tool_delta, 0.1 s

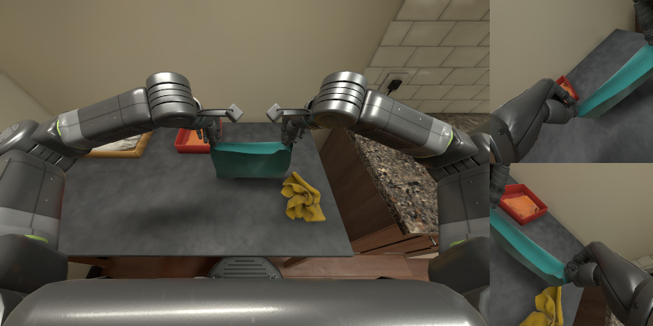R 126 350 347, 0 100 0, -14 0 99, 0, tips 16 42 124, 22 51 126, 4 51 126, -13 47 122, -28 49 109. L -91 351 347, 1 100 0, -14 0 -99, 0, tips 16 -41 125, 22 -53 126, 2 -46 125, -13 -47 122, -27 -49 109. Base. Head 0 53. Camera 593, 0 80 60, 100 0 0

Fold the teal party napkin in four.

R517486481500500500500t504535481i497479490m501490495r500500500l500501500 L489518481500500500500t503465480i497521490m503508495l500499500 B500500500
